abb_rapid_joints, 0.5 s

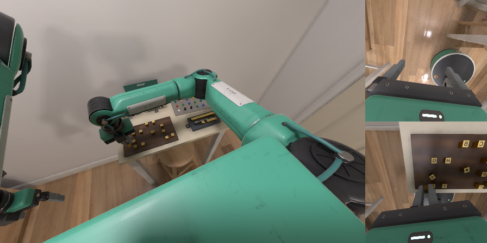R joints 78 7 -87 103 -101 94 89, 453 91 70, 0 -1 -100, 11 -99 1, 13. L joints 116 -14 134 135 97 47 66, 343 422 32, 0 0 -100, 0 -100 0, 110. Torso joints 559. Base. Head -24 53. Camera 123 -28 561, 54 -25 -80, -41 -91 0
T_ROB_R: MoveAbsJ [78.2,6.8,-87.1,102.5,-101.4,94.5,88.9], vmax, fine, tool0;
T_ROB_R: g_MoveTo 12.8;
T_ROB_L: MoveAbsJ [116.0,-13.9,133.8,134.8,96.7,46.6,66.4], vmax, fine, tool0;
T_ROB_L: g_MoveTo 110.0;
Set_torso [559.1];
Set_base [0.0,0.0,0.0];
Set_head [-24.4,53.1];

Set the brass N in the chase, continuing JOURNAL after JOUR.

T_ROB_R: MoveAbsJ [79.6,26.5,-87.6,118.1,-99.4,92.9,56.0], vmax, fine, tool0;
T_ROB_R: g_MoveTo 0.0;
Set_base [0.1,0.0,0.0];
